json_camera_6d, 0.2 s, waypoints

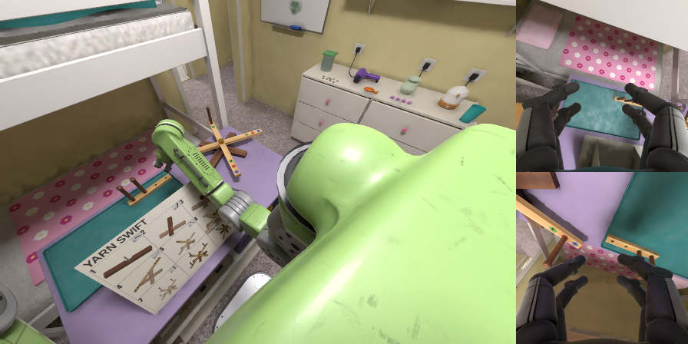R -374 -51 729, -44 22 87, -35 85 -40, 46, tips 18 -31 146, 18 31 147, -18 31 147, -18 -31 147. L -652 -8 344, -44 21 87, 46 -78 42, 65, tips 18 40 146, 18 -41 146, -18 -41 147, -18 41 146. Base. Head -50 52. Camera 749, 0 -61 -79
{"right": {"position": [-0.374, -0.051, 0.729], "rotation": [0.826, 0.476, 0.300, -0.347, 0.851, -0.395], "gripper": 0.046, "thumb": [0.018, -0.031, 0.146], "index": [0.018, 0.031, 0.147], "middle": [-0.018, 0.031, 0.147], "ring": [-0.018, -0.031, 0.147]}, "left": {"position": [-0.652, -0.008, 0.344], "rotation": [-0.770, -0.591, -0.242, 0.464, -0.778, 0.423], "gripper": 0.065, "thumb": [0.018, 0.040, 0.146], "index": [0.018, -0.041, 0.146], "middle": [-0.018, -0.041, 0.147], "ring": [-0.018, 0.041, 0.146]}, "base": [0.000, 0.000, 0.000], "head": [-0.876, 0.908]}

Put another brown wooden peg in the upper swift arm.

{"right": {"position": [-0.383, -0.047, 0.728], "rotation": [0.842, 0.450, 0.298, -0.311, 0.856, -0.413], "gripper": 0.045, "thumb": [0.018, -0.031, 0.146], "index": [0.018, 0.031, 0.147], "middle": [-0.018, 0.031, 0.147], "ring": [-0.018, -0.031, 0.147]}, "left": {"position": [-0.651, -0.008, 0.343], "rotation": [-0.770, -0.591, -0.242, 0.464, -0.778, 0.423], "gripper": 0.065, "thumb": [0.018, 0.041, 0.146], "index": [0.018, -0.041, 0.146], "middle": [-0.018, -0.041, 0.147], "ring": [-0.018, 0.041, 0.146]}, "base": [0.000, 0.000, 0.000], "head": [-0.876, 0.908]}
